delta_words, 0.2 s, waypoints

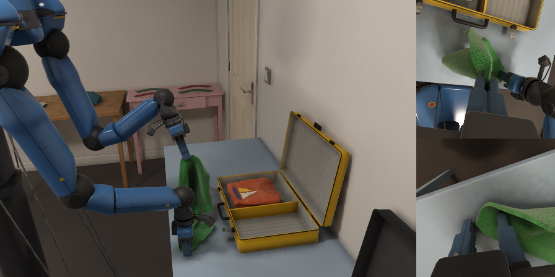R -102 814 912, 0 100 7, -2 -7 100, 30. L -101 542 1094, 31 92 -22, 16 -28 -95, 5. Base. Camera 831, -1 40 92, 100 4 0

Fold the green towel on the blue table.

R away 3 tipaway 0 close 5 L right 0 tipaway 0 close 3 B500500500
